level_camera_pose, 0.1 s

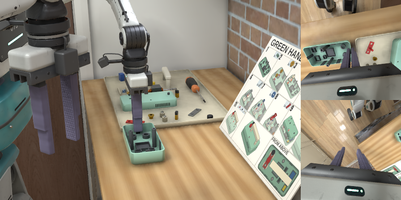R -163 338 712, 0 100 0, 57 0 82, 49. L -55 546 1218, 0 100 0, -18 0 98, 5. Base. Camera 574, -1 36 93, 100 3 0
R459585428500600500557500582049 L486637555500600500482500598005 B500500500

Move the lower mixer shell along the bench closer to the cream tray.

L486637555500600500482500598019
